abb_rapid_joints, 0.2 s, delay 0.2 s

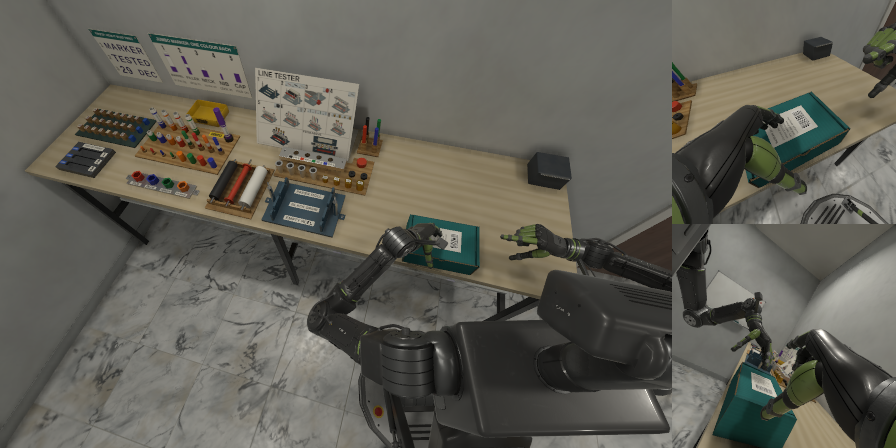R joints 57 79 -89 114 13 45 53, 360 -164 969, 16 81 -57, 21 54 82, 72, tips 15 -12 123, 15 105 124, 7 44 74, -10 41 66, -21 39 59. L joints 25 32 -30 128 52 -78 43, 382 41 926, -21 -48 -86, -92 38 1, 96, tips 15 10 124, 21 -104 124, 4 -105 126, -17 -112 120, -28 -102 104. Torso joints 415. Base. Camera -6 339 1783, 49 1 -87, -2 -100 -2
T_ROB_R: MoveAbsJ [56.9,79.4,-89.3,113.6,13.4,45.1,53.4], vmax, fine, tool0;
T_ROB_R: g_MoveTo 71.7;
T_ROB_R: Set_thumb [15.4,-12.1,123.0];
T_ROB_R: Set_index [14.9,105.3,123.8];
T_ROB_R: Set_middle [6.7,43.8,73.7];
T_ROB_R: Set_ring [-9.8,40.7,65.9];
T_ROB_R: Set_little [-21.4,39.3,59.4];
T_ROB_L: MoveAbsJ [24.6,31.9,-30.3,128.2,52.0,-78.3,42.9], vmax, fine, tool0;
T_ROB_L: g_MoveTo 96.0;
T_ROB_L: Set_thumb [15.2,10.4,123.6];
T_ROB_L: Set_index [20.8,-104.0,124.5];
T_ROB_L: Set_middle [4.0,-104.7,125.8];
T_ROB_L: Set_ring [-16.8,-111.9,120.1];
T_ROB_L: Set_little [-28.2,-102.0,103.6];
Set_torso [414.8];
Set_base [0.0,0.0,0.0];

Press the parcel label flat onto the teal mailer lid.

T_ROB_R: MoveAbsJ [57.0,79.5,-89.2,113.6,13.3,45.1,53.5], vmax, fine, tool0;
T_ROB_R: Set_thumb [15.4,-12.5,123.3];
T_ROB_R: Set_index [14.9,105.5,123.8];
T_ROB_R: Set_middle [6.7,43.8,73.8];
T_ROB_R: Set_ring [-9.8,40.6,65.3];
T_ROB_R: Set_little [-20.7,38.9,59.4];
T_ROB_L: MoveAbsJ [26.5,42.6,-16.3,129.6,70.5,-82.4,39.2], vmax, fine, tool0;
T_ROB_L: Set_thumb [15.6,12.5,122.9];
T_ROB_L: Set_index [20.7,-105.7,123.8];
T_ROB_L: Set_middle [4.0,-106.5,125.5];
T_ROB_L: Set_ring [-13.1,-106.7,121.7];
T_ROB_L: Set_little [-28.6,-104.6,102.1];
Set_torso [413.8];
